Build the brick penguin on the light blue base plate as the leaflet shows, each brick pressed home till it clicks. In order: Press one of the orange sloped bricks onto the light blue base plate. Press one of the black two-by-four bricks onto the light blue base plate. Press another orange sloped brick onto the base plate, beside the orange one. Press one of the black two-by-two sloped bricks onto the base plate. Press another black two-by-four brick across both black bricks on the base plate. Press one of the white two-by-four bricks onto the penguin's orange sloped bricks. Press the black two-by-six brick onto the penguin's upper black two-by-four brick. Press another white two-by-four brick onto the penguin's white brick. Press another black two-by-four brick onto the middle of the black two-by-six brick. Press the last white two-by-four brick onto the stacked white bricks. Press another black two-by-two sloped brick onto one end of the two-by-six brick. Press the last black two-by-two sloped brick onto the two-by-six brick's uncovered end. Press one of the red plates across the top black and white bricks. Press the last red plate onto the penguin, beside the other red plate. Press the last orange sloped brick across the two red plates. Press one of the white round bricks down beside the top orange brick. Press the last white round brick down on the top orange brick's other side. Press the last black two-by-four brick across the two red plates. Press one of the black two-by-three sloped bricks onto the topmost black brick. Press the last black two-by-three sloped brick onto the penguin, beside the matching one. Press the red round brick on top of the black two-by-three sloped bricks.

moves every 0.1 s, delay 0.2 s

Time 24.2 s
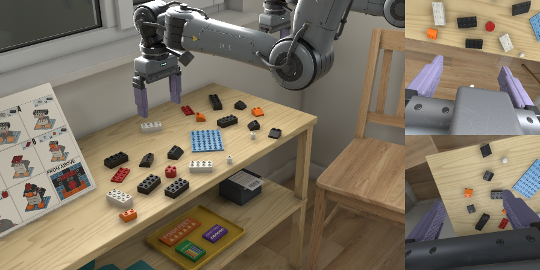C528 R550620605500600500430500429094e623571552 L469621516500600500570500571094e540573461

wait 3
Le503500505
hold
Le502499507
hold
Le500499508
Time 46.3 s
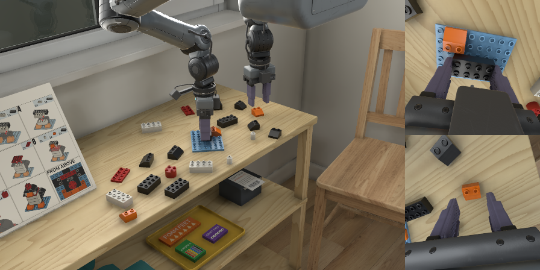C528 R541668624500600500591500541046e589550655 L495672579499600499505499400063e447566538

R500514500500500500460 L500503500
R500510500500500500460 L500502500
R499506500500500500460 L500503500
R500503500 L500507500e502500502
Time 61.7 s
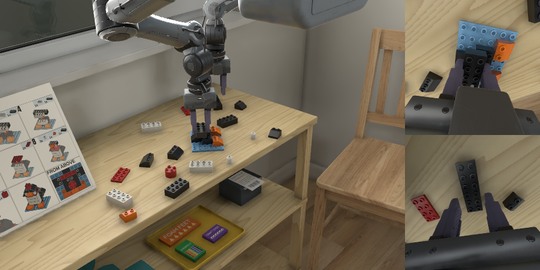C528 R506667645500600500599500517040e569561649 L492670579500600498600500506031e445569533

L500510500
hold
hold
L500504500
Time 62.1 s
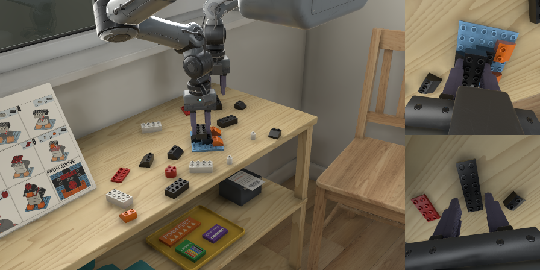C528 R506667644500600500599500517040e569561649 L492671579500600498600500506031e446570533

L500501500500500500510
hold
L500500500
hold
hold
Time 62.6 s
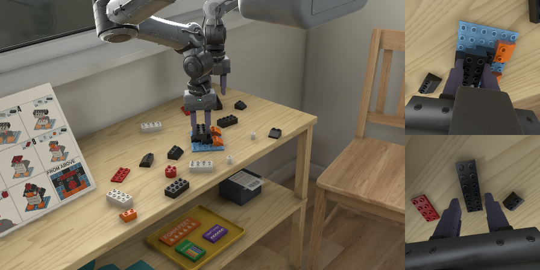C528 R506667644500600500599500517040e569561649 L492671579500600498600500506035e445570533

hold
L500498500
L500488500
L497478502500499500538
L481478510500497500500
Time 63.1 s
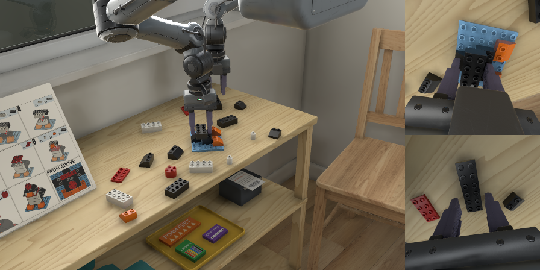C528 R506667644500600500599500517040e569561649 L492670579500600498600500506041e445570533

L464484518500496500500e489482499
L453491524500495500500
L450497526500495500500
L451501526500495500500
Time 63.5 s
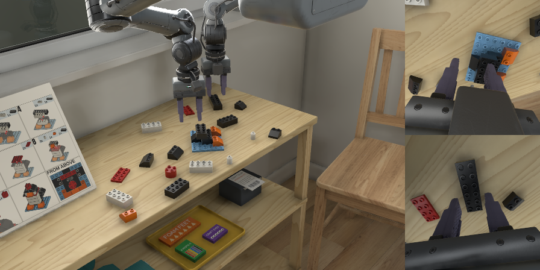C528 R506667644500600500599500516040e569561649 L482661585501600499599500511052e441564533

L453503525501495500500
L457506522501495501500
L464509518501496501500
L479513512501497500500
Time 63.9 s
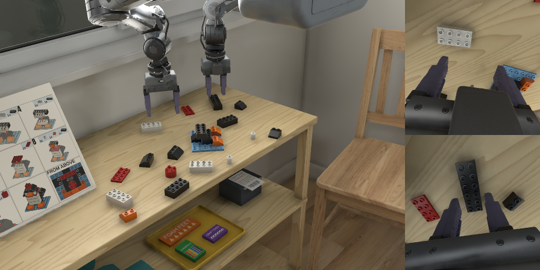C528 R506667645500600500599500517040e569561649 L463662596501600499598499517079e441560534

L491514505
L498509502
L499503500
hold
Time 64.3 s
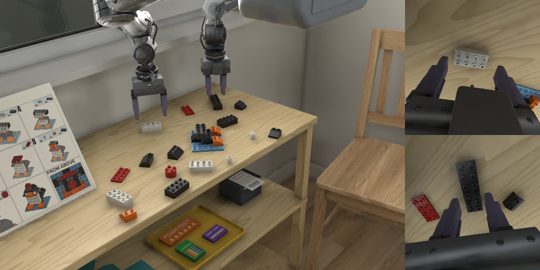C528 R506667644500600500599500517040e569561649 L452667601501600500598499522079e445562538

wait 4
L501500500
hold
hold
hold
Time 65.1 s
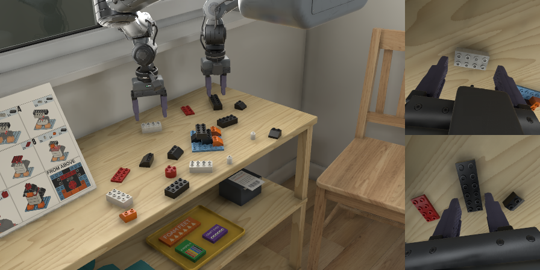C528 R506667644500600500599500517040e569561649 L452667601500600500598500522079e445562538

L499510500e504502504
L499520500
L500520500
L500515500500499500460
L499510500500499500460
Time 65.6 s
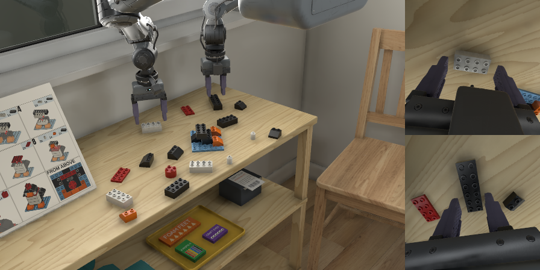C528 R506667644500600500599500517040e569561649 L452672601501600500598500522079e447564539

L499506500500500500460
L500503500
L501501500500500500460
L501500500500500500490
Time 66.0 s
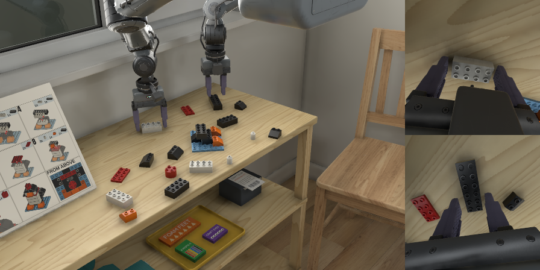C528 R506667645500600500599500517040e569561649 L452677601501600500597499523078e450567540

L500500500500500500490
L500500500500500500490
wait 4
L504489499500507500500
L510479496500515500500
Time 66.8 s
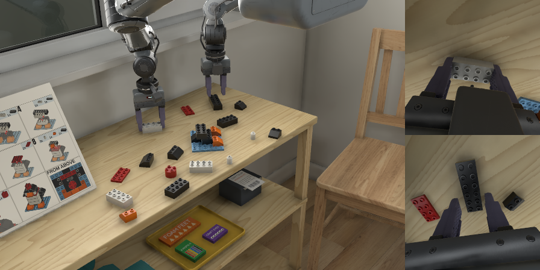C528 R506667644500600500599500517040e569561649 L452677601501600499597499523063e450567540

L523476490500527500500
L537479484499538500500e485480494
L545482481499542500500e490481499
L548484481499542500500e495484502
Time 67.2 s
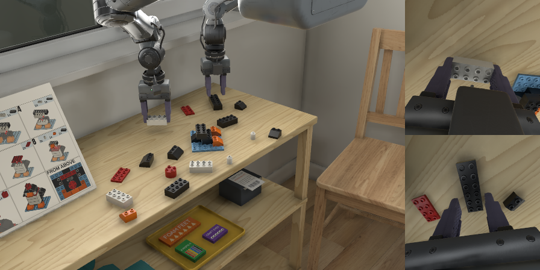C528 R506667645500600500599500517040e569561649 L459668598500600500600500491063e445562538

L548486481500542500500e500487507
L548488480499543500500e504488511
L548491480499543500500e509490515
L546495482499542500500e513493517
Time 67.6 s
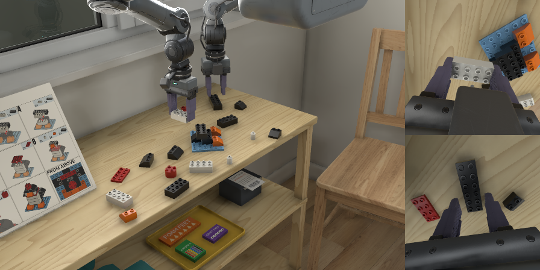C528 R506667645500600500599500517040e569561649 L480662589499600500573500431063e442555539

L540505485499539499500e516498517
L531514488500535500500
L517518493500521500500
L505517497
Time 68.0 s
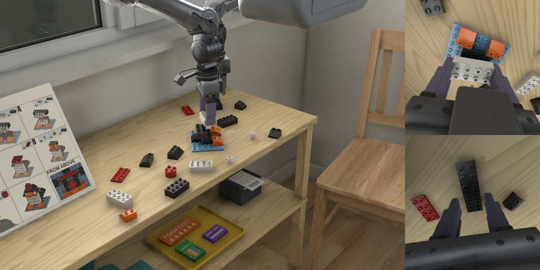C528 R506667645500600500599500517040e569561649 L498661581499600499524499403063e448552546

L499511500
hold
L500500500500500500500
hold
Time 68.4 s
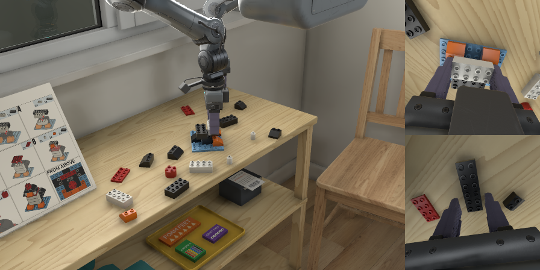C528 R506667644500600500599500517040e569561649 L502668579499600499506499400063e452555548

hold
hold
R500511500 L498502500
R500520500 L497505500
R499520499 L498505499
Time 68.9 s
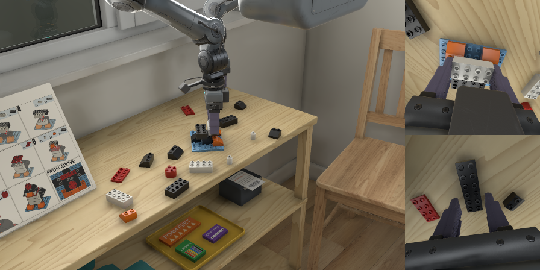C528 R506667644500600500599500517040e569561649 L502668579499600499506499400063e452555548

R499514500501500500460 L499503500
R500510500 L500502501
R500506500 L500503500
R500503500 L500506500
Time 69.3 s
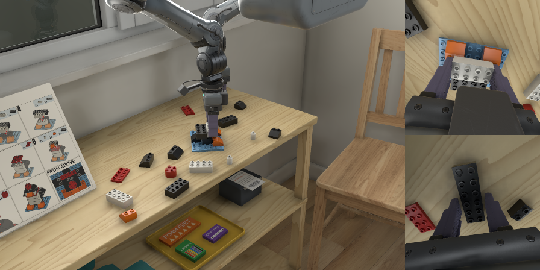C528 R506676645501600500599499516040e567565646 L501669579499600499506499400063e452556547

L500510500
hold
L500507499
hold
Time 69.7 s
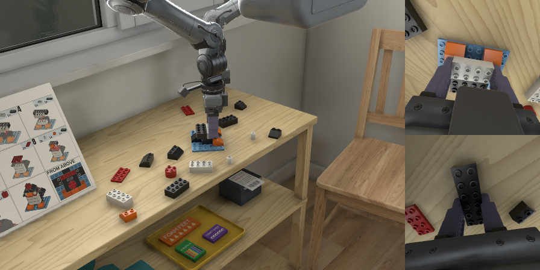C528 R506677644501600500599499517030e567566646 L501671579499600499506499400063e452557547

hold
hold
hold
L500504500
L500501500500499500510
L500500500
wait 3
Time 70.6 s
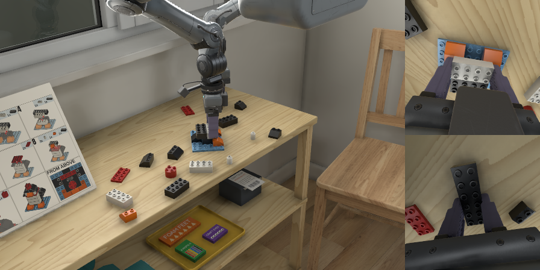C528 R506677645501600500599499516030e567566646 L501671579499600499506499400063e452557547

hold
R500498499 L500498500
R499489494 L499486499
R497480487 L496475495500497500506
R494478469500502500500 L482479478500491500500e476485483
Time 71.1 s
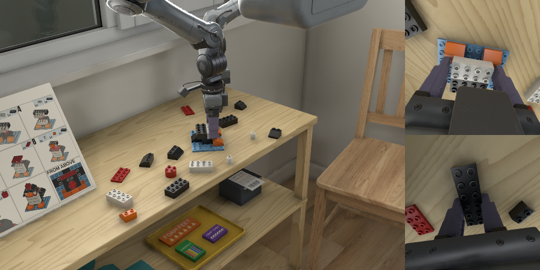C528 R506677644501600500599499516030e567566646 L501670579499600499507499400073e452557547

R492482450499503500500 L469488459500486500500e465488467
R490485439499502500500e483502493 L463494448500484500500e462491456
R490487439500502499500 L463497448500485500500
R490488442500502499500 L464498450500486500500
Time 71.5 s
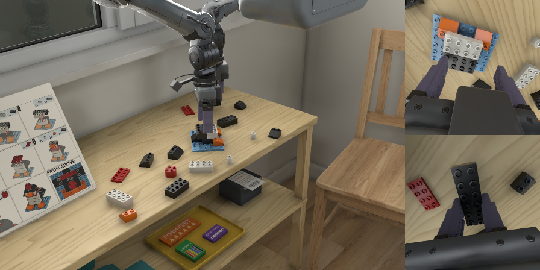C528 R504668631500600500599500514031e567564647 L493662570499600499519499402079e441551539

R490489440500502500500e469503483 L463500450500486500500e472498436
R490491438500503500500e461495481 L463501450500486500500e477500428
R490492440e457491477 L463501449500486500500e484501422
R491495446499502499500e459489475 L463502450500486500500e491498420
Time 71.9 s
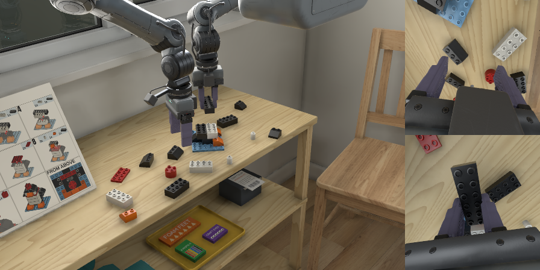C528 R498662604500600501599500511030e555566641 L476661548499600500541500409079e425549514

R493499453500503499500e467496474 L463503450500486500500e499494423
R495505468e481505479 L463504450500485500500e507494424
R498510483e492508487 L464505450500485500500
R499507494 L467506454500486500500
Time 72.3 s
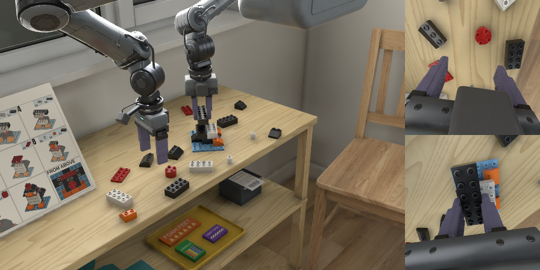C528 R494660582501600500600499507030e537563631 L461661529499600499558500418079e420548480

R500502499 L471507462500487500500
L480511474500490500500
L490513487500494500500
L497509496500497500500
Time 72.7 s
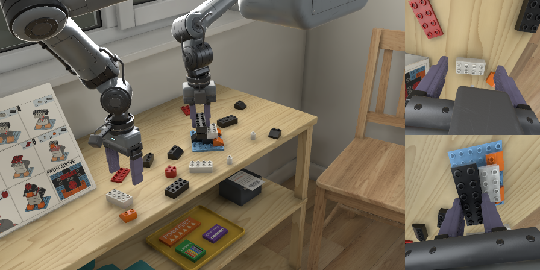C528 R492663575501600501600499506030e535565627 L445663508500600499574500433079e425543454

hold
hold
hold
R501503501 L500510501
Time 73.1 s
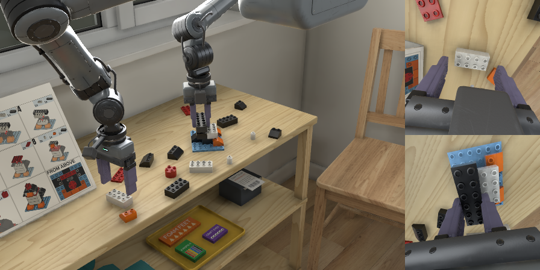C528 R493663576501600500600499506030e535565627 L440668502500600499580500440079e426544452

R501505501 L500520501
R501504501 L501520501e500513507
R500503500 L500514500500500500460e502511502
L500509499500499500460e501506501
